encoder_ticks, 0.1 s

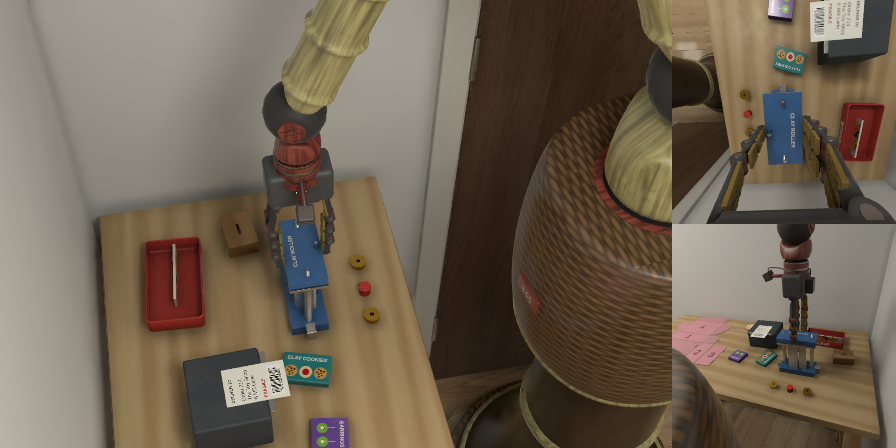R joints 21 24 33 101 2 22 75, 491 -176 147, -1 1 -100, 99 -14 -1, 57. Torso joints 394. Camera 749 713 1359, -21 -59 -78, -95 32 0
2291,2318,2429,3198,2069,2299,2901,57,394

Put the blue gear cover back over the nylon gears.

2290,2319,2429,3198,2065,2297,2905,73,394
